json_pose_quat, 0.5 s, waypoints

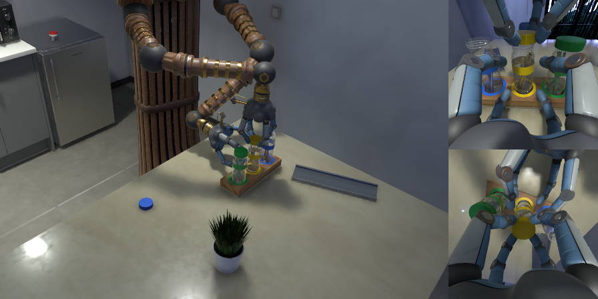R 812 -61 195, 0 -1 -100, 17 99 -1, 47, tips 0 -32 178, 33 0 178, 0 34 178, -33 0 178. L 770 -74 107, 94 32 -12, 31 -64 70, 98, tips 0 59 179, 59 0 179, 0 -59 179, -59 0 178. Base. Camera 1880 -950 1123, -67 46 -58, 53 84 6
{"right": {"position": [0.812, -0.061, 0.195], "rotation": [0.000, 0.083, 0.997, -0.004], "gripper": 0.047, "thumb": [0.000, -0.032, 0.178], "index": [0.033, 0.000, 0.178], "middle": [0.000, 0.034, 0.178], "ring": [-0.033, 0.000, 0.178]}, "left": {"position": [0.770, -0.074, 0.107], "rotation": [0.147, 0.636, 0.396, 0.646], "gripper": 0.098, "thumb": [0.000, 0.059, 0.179], "index": [0.059, 0.000, 0.179], "middle": [0.000, -0.059, 0.179], "ring": [-0.059, 0.000, 0.178]}, "base": [0.000, 0.000, 0.000]}

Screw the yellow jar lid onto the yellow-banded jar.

{"right": {"position": [0.812, -0.060, 0.187], "gripper": 0.032, "thumb": [0.000, -0.009, 0.166], "index": [0.001, 0.001, 0.160], "middle": [0.000, 0.001, 0.160], "ring": [0.001, -0.001, 0.159]}, "left": {"position": [0.805, -0.061, 0.107], "rotation": [0.148, 0.636, 0.395, 0.646], "gripper": 0.088, "thumb": [0.000, 0.054, 0.179], "index": [0.054, 0.000, 0.179], "middle": [0.000, -0.054, 0.179], "ring": [-0.055, 0.000, 0.178]}}
